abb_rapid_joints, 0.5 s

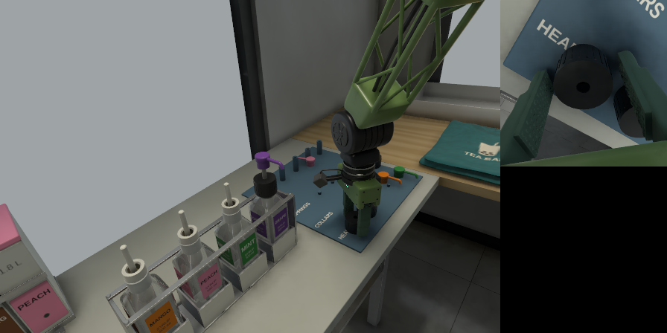R joints 15 42 107 0 30 -82, 805 -198 14, 0 0 -100, 93 -38 0, 62. Torso joints 543. Base. Camera 440 238 500, 78 -39 -49, -51 -85 -13
MoveAbsJ [14.9,42.1,107.3,-0.2,30.5,-82.5], vmax, fine, tool0;
g_MoveTo 61.7;
Set_torso [543.1];
Set_base [0.0,0.0,0.0];

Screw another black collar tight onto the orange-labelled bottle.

g_MoveTo 39.7;
Set_base [0.1,-0.1,0.0];
